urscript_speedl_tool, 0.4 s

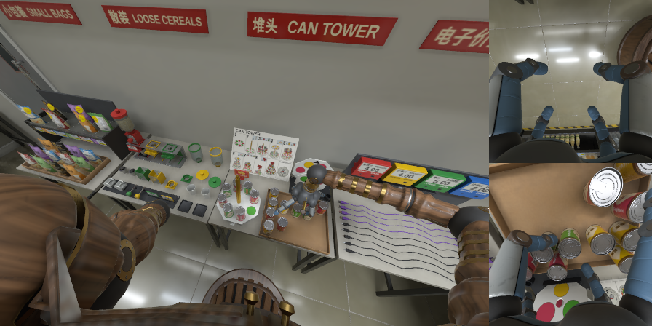R 300 826 399, 0 100 0, -36 0 93, 73, tips 0 -47 179, 146 0 158, 0 46 179, -146 0 158. L -750 908 144, 0 100 0, 89 0 45, 120, tips 0 70 179, 69 0 179, 0 -69 179, -69 0 179. Base. Camera 935, 0 76 65, 100 0 0

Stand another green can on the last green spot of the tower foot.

speedl(in_tool([0.000, -0.002, 0.019, 0.00, 0.01, 0.02]), a=5) # right
rq_move(167) # right
set_thumb([0.000, 0.010, 0.000]) # right
set_index([0.000, 0.000, 0.000]) # right
set_middle([0.000, -0.013, 0.000]) # right
set_ring([0.000, 0.000, 0.000]) # right
speedl(in_tool([0.000, 0.000, 0.000, 0.00, 0.00, 0.00]), a=5) # left
rq_move(98) # left
set_thumb([0.000, 0.000, 0.000]) # left
set_index([0.000, 0.000, 0.000]) # left
set_middle([0.000, 0.000, 0.000]) # left
set_ring([0.000, 0.000, 0.000]) # left
set_base([0.000, 0.000, 0.000])
